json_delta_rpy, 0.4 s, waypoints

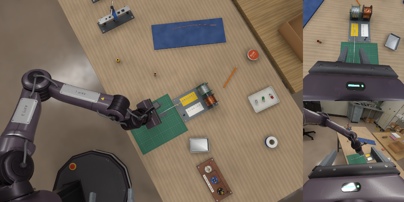R 325 75 1311, 27 88 -39, 94 -14 32, 110. L 563 306 972, 64 12 -76, 16 -99 -1, 36. Base. Camera 470 181 2075, 6 15 -99, 96 -29 1

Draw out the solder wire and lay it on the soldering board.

{"right": {"position": {"x": -0.5, "y": 0.5, "z": -0.2}, "rotation": {"roll": 0.1, "pitch": -0.1, "yaw": 0.0}}, "left": {"position": {"x": 16.4, "y": -5.3, "z": -15.9}, "rotation": {"roll": -0.3, "pitch": -1.8, "yaw": 2.1}}}
